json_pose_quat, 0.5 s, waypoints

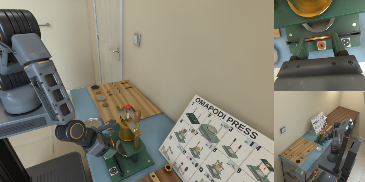R 361 -367 62, 64 0 -77, 0 -100 0, 59. Base. Camera 251 -761 557, 44 75 -49, 88 -48 5
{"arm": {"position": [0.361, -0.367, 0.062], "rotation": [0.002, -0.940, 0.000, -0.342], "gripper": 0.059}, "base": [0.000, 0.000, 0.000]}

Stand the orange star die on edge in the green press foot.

{"arm": {"position": [0.360, -0.367, 0.051], "gripper": 0.049}}
